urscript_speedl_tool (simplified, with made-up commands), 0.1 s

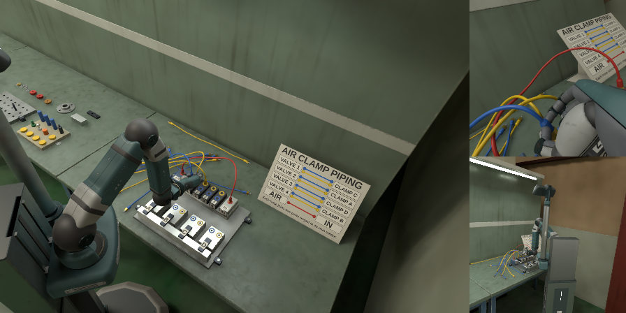R -105 1035 930, -6 47 88, 99 -6 9, 1, tips 16 34 106, 19 55 109, 7 45 62. Base. Camera 1156, 6 70 72, 100 -9 0

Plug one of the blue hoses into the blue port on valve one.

speedl(in_tool([-0.005, -0.001, 0.004, 0.00, 0.00, 0.00]), a=5)
rq_move(255)
set_thumb([0.006, -0.031, 0.020])
set_index([0.000, 0.019, 0.019])
set_middle([0.000, 0.000, 0.000])
set_base([0.000, 0.000, 0.00])
